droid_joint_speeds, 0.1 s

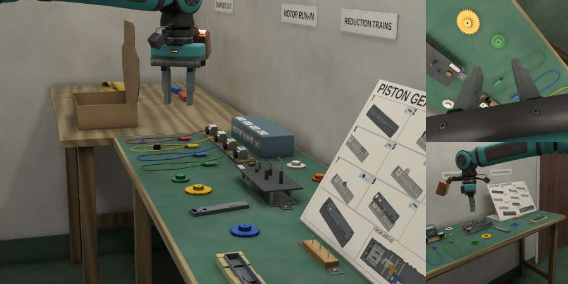R joints 52 3 94 0 84 -28, 449 -490 190, -1 0 -100, 40 92 0, 40. Base. Camera -932 -384 439, 96 -13 -24, -13 -99 0

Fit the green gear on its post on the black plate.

[-0.03, 0.07, 0.34, -0.02, -0.42, 0.53, 0.63, 0.000, 0.000, 0.00]
